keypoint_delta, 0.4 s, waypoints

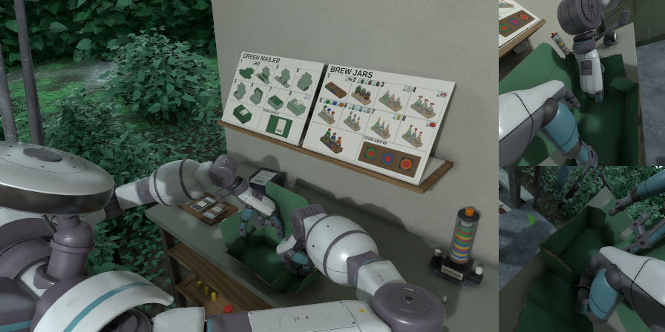R 103 895 952, 32 95 -5, -64 26 72, 0, tips 24 43 134, 29 65 135, 9 57 78. L -14 807 1053, -4 100 2, -99 -4 12, 70, tips 21 4 153, 22 -119 155, 8 -54 93. Camera 918, -3 46 89, 100 7 0

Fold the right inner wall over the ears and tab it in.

R500502501500500499500500499t502508497i501493496m500500500 L460496512501492540480503498t500500500i500501500m500500500
